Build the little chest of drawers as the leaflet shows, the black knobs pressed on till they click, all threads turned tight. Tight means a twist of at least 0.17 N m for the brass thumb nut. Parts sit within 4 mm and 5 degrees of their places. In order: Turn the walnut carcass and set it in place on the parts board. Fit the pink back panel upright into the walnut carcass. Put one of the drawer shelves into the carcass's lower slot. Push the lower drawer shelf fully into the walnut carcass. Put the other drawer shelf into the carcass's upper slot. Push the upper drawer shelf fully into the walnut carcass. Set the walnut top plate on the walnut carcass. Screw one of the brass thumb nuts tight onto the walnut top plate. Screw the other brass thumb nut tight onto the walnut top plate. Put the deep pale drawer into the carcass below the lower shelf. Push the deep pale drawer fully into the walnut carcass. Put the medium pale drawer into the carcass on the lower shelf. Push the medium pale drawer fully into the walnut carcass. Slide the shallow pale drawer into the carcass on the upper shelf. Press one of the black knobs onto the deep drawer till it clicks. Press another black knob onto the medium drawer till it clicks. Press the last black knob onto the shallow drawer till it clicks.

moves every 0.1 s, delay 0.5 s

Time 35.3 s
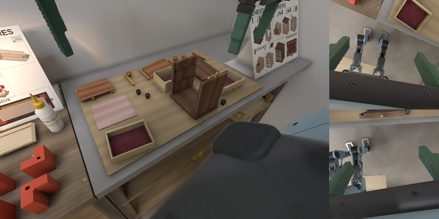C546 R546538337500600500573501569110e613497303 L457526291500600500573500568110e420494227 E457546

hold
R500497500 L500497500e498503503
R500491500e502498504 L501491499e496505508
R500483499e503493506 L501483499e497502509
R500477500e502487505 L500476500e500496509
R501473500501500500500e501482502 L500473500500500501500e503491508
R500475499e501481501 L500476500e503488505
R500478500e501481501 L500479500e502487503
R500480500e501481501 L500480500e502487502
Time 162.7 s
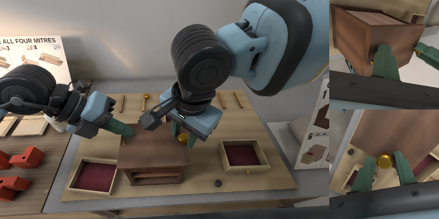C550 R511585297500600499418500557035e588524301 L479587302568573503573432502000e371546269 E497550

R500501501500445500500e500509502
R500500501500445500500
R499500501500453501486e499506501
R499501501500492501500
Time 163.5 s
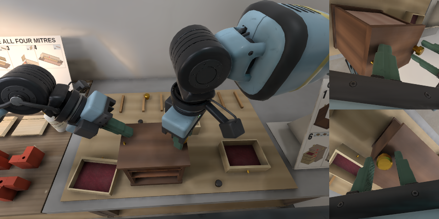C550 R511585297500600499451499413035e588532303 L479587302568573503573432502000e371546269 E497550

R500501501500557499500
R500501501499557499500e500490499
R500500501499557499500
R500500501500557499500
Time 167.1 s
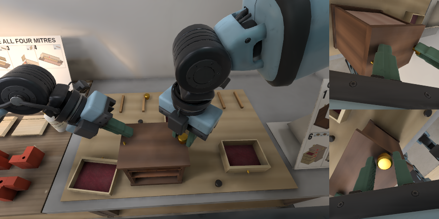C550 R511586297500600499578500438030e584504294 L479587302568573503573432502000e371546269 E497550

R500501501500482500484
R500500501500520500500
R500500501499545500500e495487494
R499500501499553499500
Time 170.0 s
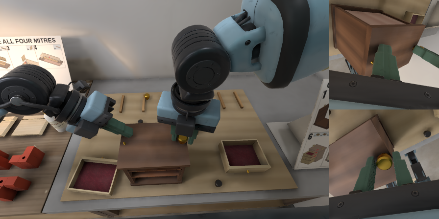C550 R511586297500600499596500473025e585507296 L479587302568573503573432502000e371546269 E497550

R499500501500521500500
R499500502500506500500
hold
hold
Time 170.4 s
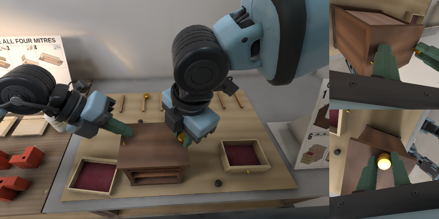C550 R511586297500600499550499413024e582502293 L479587302568573503573432502000e371546269 E497550

R500500501
hold
hold
hold
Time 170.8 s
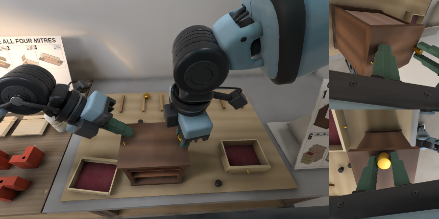C550 R511586297500600499523499403024e581498291 L479587302568573503573432502000e371546269 E497550

R500500501500500500510
R500500501500500500506
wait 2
R499501501500492500505
R499501501500471500500
R500500501500454500500
R500500501500448500500e507514507
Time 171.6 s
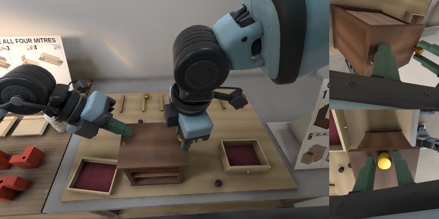C550 R511586297500600499523499403030e581498291 L479587302568573503573432502000e371546269 E497550

R500501501500447501500
R500501501500447501500e506514506
R500501501500463500480
R499500501500505500500
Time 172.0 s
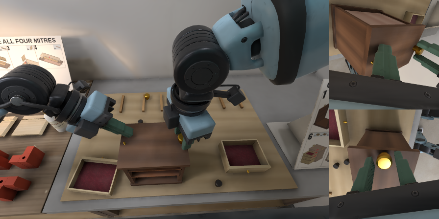C550 R511586297500600499533499406035e582500293 L479587302568573503573432502000e371546269 E497550

R500500501500539499500
R500500501500553499500e494484493
R499500501499555500500
R499500501500554500500e493483491
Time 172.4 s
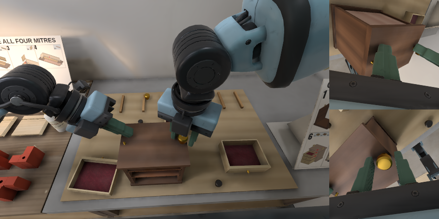C550 R511586297500600499594500466035e585507296 L479587302568573503573432502000e371546269 E497550

R499500501500546500500
R499500501500526500500
hold
hold
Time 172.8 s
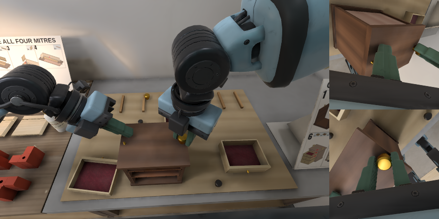C550 R511586297500600499575499434024e583504294 L479587302568573503573432502000e371546269 E497550

R500500502500500500520 L499503500
R500499502 L499495501
R500493501 L500484503500500501500
R500485499 L500476509501500500540
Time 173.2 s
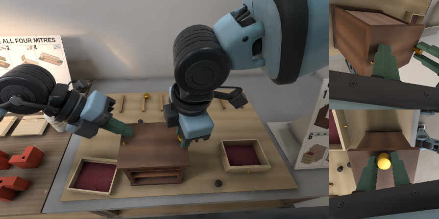C550 R511586297500600499523499403024e581499292 L479587302568573503573432502000e371546269 E497550

R500472499500501500500 L501488524502500504540
R503463500e509485487 L501504540502499508540e519492522
R518470502500502500500e521489484 L501514548502499510532e524494525
R534482503499503500500e535497483 L500517551502499510500e527496526
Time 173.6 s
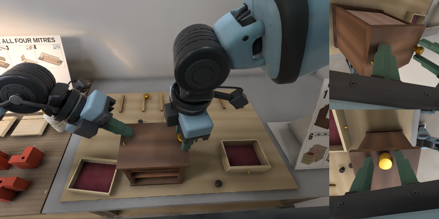C550 R511586297500600499522499403044e581499291 L479586302567574502574433503000e371545269 E497550

R547493503499504500500e547512486 L501518551502499510500
R553498503500504499500e553524488 L501516551503498510500
R556502504500504499500e556533486 L500517551503498511500
R556502504500504499500e553532480 L500518551503499511500
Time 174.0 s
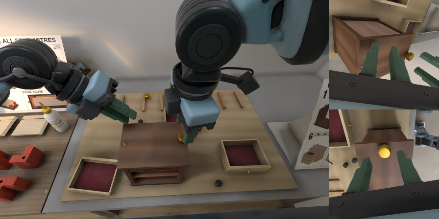C550 R511574297500600499521499402044e584495287 L479582312563577504577437502026e376542274 E497550

R556501503500504499500e548534476 L501520550503498513500
R556501503500504499500e544534472 L501524548504498515500
R555502503500504499500e540536470 L501528545505498518500
R552501503500504499500 L502531543505497520500
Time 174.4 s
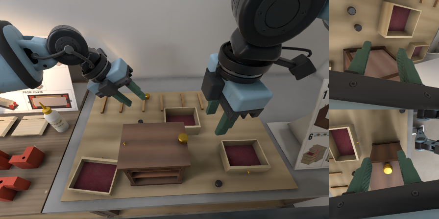C550 R530569298500600499516499401044e604499281 L479589334551586507586449501044e389541285 E497550

R539502503499503499500 L502533538505497519500
R525501502500502499500 L502532533505498519500
R512501501 L501528523504498514500
L501523510
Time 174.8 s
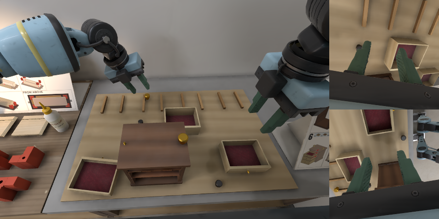C550 R554570300500600500510500401044e626514270 L480598356533594512594466501044e407541295 E497550

R500500500 L499515503501500502500
L499507501
hold
hold
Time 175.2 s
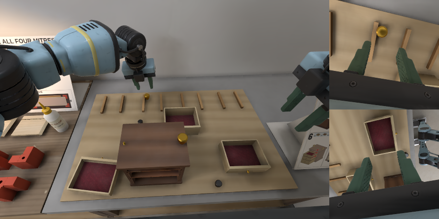C550 R571570301500600499506499400044e636524259 L480611373505598519600494503044e432545301 E497550

L500504500
L499509500
L499515501500499500500
L499517501
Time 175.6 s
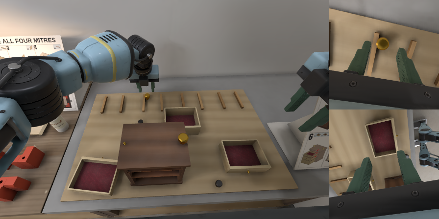C550 R573570301501600500505500400044e637524259 L481618376499598520600500503044e439549301 E497550

L500516500
L500512500501500500500
L500506501
L499503500
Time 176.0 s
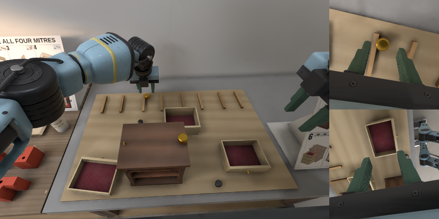C550 R572570301501600500505500400044e636524259 L481620375499598520600500503044e440550301 E497550

hold
L500500500500500500478
hold
hold
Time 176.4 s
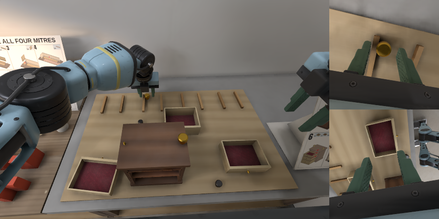C550 R572570301501600500505500400044e636524259 L481626376499598521600500504044e441554301 E497550

hold
hold
L500500500500500500497
hold
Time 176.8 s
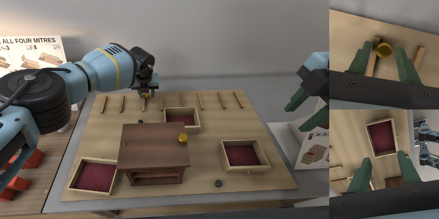C550 R572570301501600500505500400044e636524259 L480627376499598521600500504036e441555301 E497550

hold
R500495500 L500491500500498500500
R501487501 L500480500500496500500
R505473501 L499465500500494500500
R508464501500501501460 L499455499500491500500
R499470506500501504460 L499451495500488500500
R487484513499500506460 L499456488499485500500
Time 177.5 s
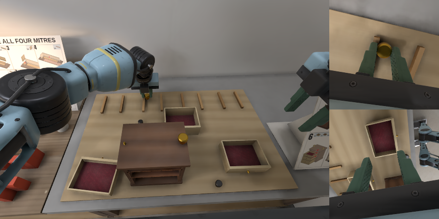C550 R572570301501600500505499400044e636524259 L480626376499598521600500505024e441555301 E497550

R471501520499500509500e488491517 L498464479499482500500
R458513524500500512500e486494521 L497471470500479500500
R453518525500500514500e485499524 L497477460500475500500
R452518523500500515500 L497482452499472500500
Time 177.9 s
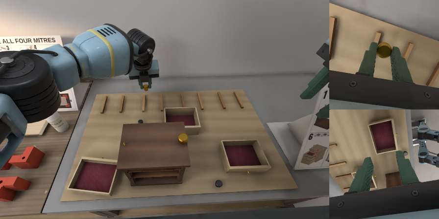C550 R574558302500600500504500400033e636522258 L480610376497598521599500516024e439546301 E497550

R452518518500500515500 L497484449499472500500e479475492
R452519511500500514500 L497486448499471500500
R452518503500501515500 L498486448499471500500
R451518496500501515500e491508514 L498485447499471500500
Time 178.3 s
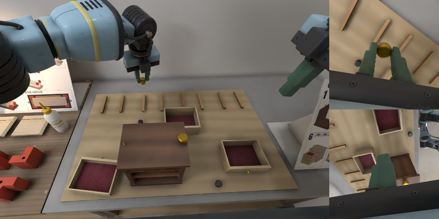C550 R560559310485599499505499400000e631518264 L479595365491598519590500544024e431534300 E497550

R451518489500500515500 L498485447500471500500
R451518483500500516500 L498485448500471499500
R451518480500500516500 L498486448499471499500e489482490
R454517480500500515500 L498486448498471500500e493481490
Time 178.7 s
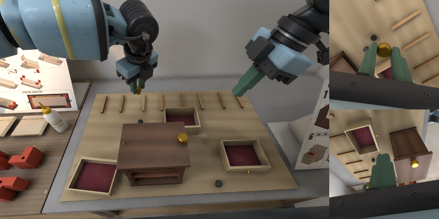C550 R539566317464593497505499400000e625520275 L478588342484598513563500578024e422524297 E497550

R468517485499500511500 L499486447499471500500e493481489
R484515491499500506500 L499488451499473500500e493484490
R494508496 L500495466499481500500
L501503482499490500500
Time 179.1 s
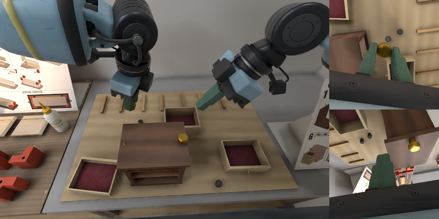C550 R518574312444583497505499400000e621525281 L476581320480598506524499597024e416516293 E497550

R500502500 L500505494
L500502499
hold
hold
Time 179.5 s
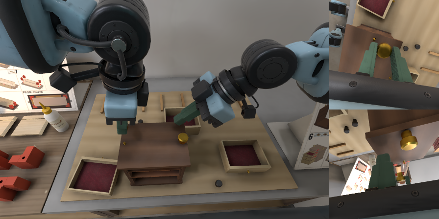C550 R506581306434575496505499400000e617530286 L475576299479598497484499599024e412508289 E497550

hold
hold
hold
hold
hold
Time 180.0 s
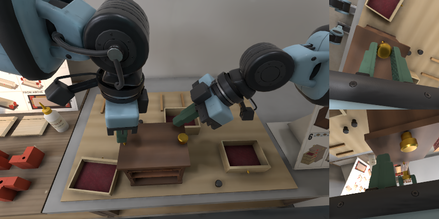C550 R506582306434575496505499400000e617530287 L475578296480598495479500598024e412508288 E497550

R500505499 L499505499500500501500
R499509498501500500500 L498510499500500502500
R498511498 L499512500500500502500
R498510499 L499510500
R499506499
L500501500
hold
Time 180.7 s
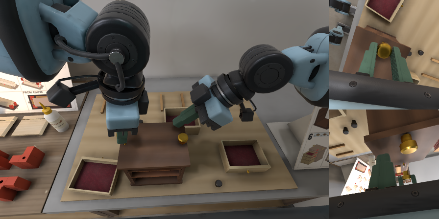C550 R506583306434575496505499400000e617531287 L475579296479598495479500598024e412508289 E497550

hold
hold
L500501500
L500502500
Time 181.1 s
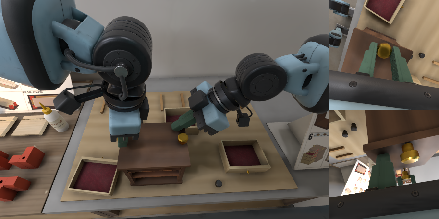C550 R506586306434575497505500400000e616532288 L475582296477597495479500598024e413510290 E497550

L500503500
L500503500500500501500
L500502500
L500502500
L500502500
L500502500
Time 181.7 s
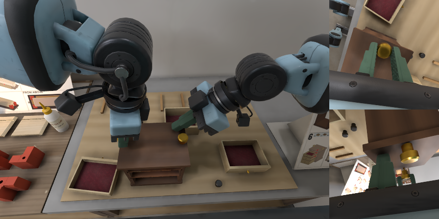C550 R506586306434575497505500400000e616532288 L475583296477597495479500598024e413510290 E497550

hold
hold
L500504500501500493512
L500506500502500487500
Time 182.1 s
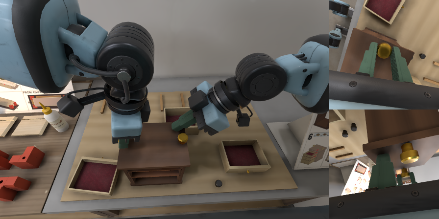C550 R506586306434575497505500400000e616532288 L475584296476597495479500598024e414511290 E497550

L500508500503500485500
R500500500 L501505500503500486500e473508491
L500503500502500491500
hold
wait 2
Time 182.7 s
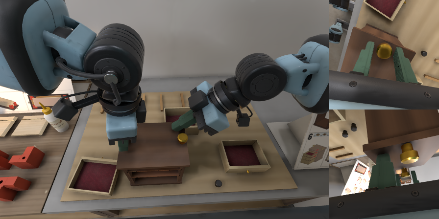C550 R506586306434575497505500400000e616532288 L475586296486599497479500598036e408513289 E497550

R500503500 L500500500500478500500
R500505501 L500500500500457500500
R501508501500499500500 L500500500500450500500e504487496
R501510501 L500500501500449500500
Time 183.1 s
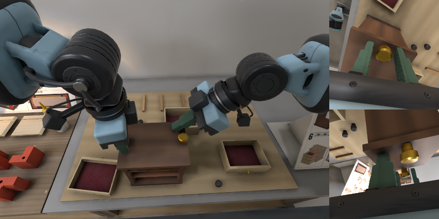C550 R506586305434575497505500400000e616532287 L475587295499600500479500598036e401515287 E497550

R501510501499500499500 L500500501501448500500
L500500501500448500500
L500500501500449500500e505486495
L500500502500449500500
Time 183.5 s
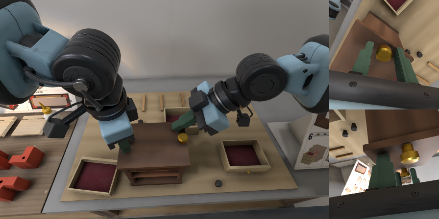C550 R506586306433574497505500400000e616532288 L475587296499600500449500586036e401514286 E497550

L501500501500449500500
L500500501500449500500
L500500501500449500500e507485494
L500500501500449500500
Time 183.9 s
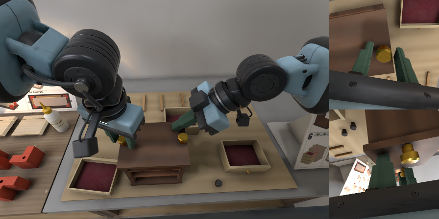C550 R506586306432573496506500400000e617533288 L475587296500600499403500525036e402509285 E497550

L500500501500449500500
L500500501500456500485
L500500502500495500500
L500500501500537500500e496509504
